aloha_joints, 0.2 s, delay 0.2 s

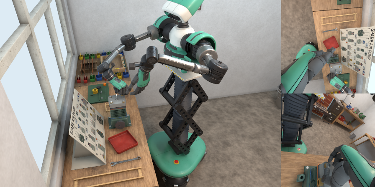R joints 79 8 -87 53 117 -86 -95, 468 39 194, 0 1 -100, -73 69 1, 10, tips 18 29 106, 18 64 108, 6 44 72, -10 40 64, -22 39 56. L joints 95 71 -72 90 -69 91 -49, 501 301 450, 32 -85 -42, 8 -41 91, 10, tips 69 -88 87, 29 -109 120, 5 -116 127, -18 -110 121, -41 -93 104. Torso joints 381. Base. Camera 838 1257 1057, -31 -77 -56, -91 40 -4
[1.653, 1.244, -1.248, 1.564, -1.204, 1.586, -0.856, 0.10, 0.069, -0.088, 0.087, 0.029, -0.109, 0.120, 0.005, -0.116, 0.127, -0.018, -0.110, 0.121, -0.041, -0.093, 0.104, 1.383, 0.141, -1.515, 0.922, 2.046, -1.505, -1.660, 0.10, 0.018, 0.029, 0.106, 0.018, 0.064, 0.108, 0.006, 0.044, 0.072, -0.010, 0.040, 0.064, -0.022, 0.039, 0.056, 0.381, 0.000, 0.000, 0.000]

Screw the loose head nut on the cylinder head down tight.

[1.653, 1.242, -1.248, 1.565, -1.205, 1.585, -0.853, 0.10, 0.068, -0.087, 0.087, 0.029, -0.110, 0.120, 0.005, -0.117, 0.127, -0.018, -0.110, 0.121, -0.041, -0.093, 0.105, 1.409, -0.086, -1.545, 0.588, 2.003, -1.778, -2.076, 0.11, 0.018, 0.029, 0.106, 0.017, 0.065, 0.108, 0.006, 0.044, 0.074, -0.010, 0.040, 0.066, -0.021, 0.039, 0.059, 0.381, 0.000, 0.000, 0.000]
